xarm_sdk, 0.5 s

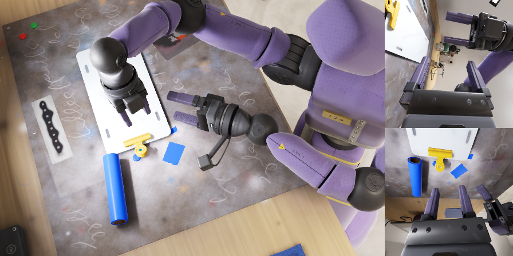R 325 -397 135, 6 17 -98, -87 49 3, 35. L 281 -327 142, 7 -100 -7, 0 -7 100, 68. Camera 716 -23 1053, -39 -25 -89, -42 90 -7
right.set_servo_cartesian([325.1, -397.1, 135.0, 178.1, 10.3, -120.0])
right.set_gripper_position(437)
left.set_servo_cartesian([280.5, -326.7, 141.6, 94.0, -0.1, 3.9])
left.set_gripper_position(850)

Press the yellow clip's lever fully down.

right.set_servo_cartesian([287.5, -401.3, 150.3, 177.8, 9.7, -120.0])
right.set_gripper_position(847)
left.set_servo_cartesian([277.7, -285.9, 157.3, 94.0, -0.1, 3.9])
